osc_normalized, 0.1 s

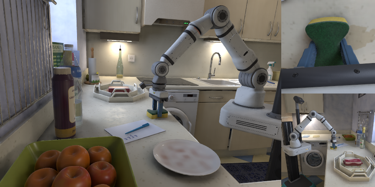R 422 413 20, 0 0 -100, 87 -50 0, 42. Camera -15 1197 320, 56 -80 -22, -81 -58 4

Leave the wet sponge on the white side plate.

[-0.041, 0.027, -0.001, 0.000, 0.000, 0.000, 0.28]
